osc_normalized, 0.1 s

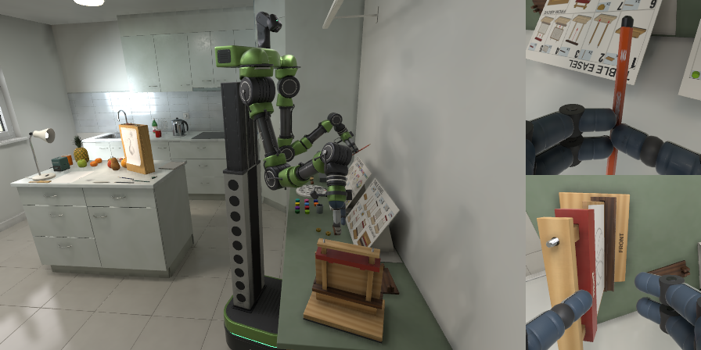R 484 -518 1148, 9 14 -99, -7 99 14, 35, tips 0 -26 145, 12 26 146, -12 26 146. L 468 299 1194, 58 -43 -69, 10 88 -47, 0, tips 0 7 128, 12 -7 130, -12 -7 130. Base. Camera 583 -1400 1618, -36 88 -32, 93 37 -3

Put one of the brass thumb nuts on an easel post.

[-0.029, 0.149, -0.060, -0.061, -0.056, 0.057, 0.39, 0.000, 0.000, 0.000, 0.000, 0.000, 0.000, 0.000, 0.000, 0.000, 0.000, 0.002, 0.000, 0.000, 0.000, 0.000, 1.00, 0.000, 0.000, 0.000, 0.000, 0.000, 0.000, 0.000, 0.000, 0.000, 0.000, 0.000, 0.000]
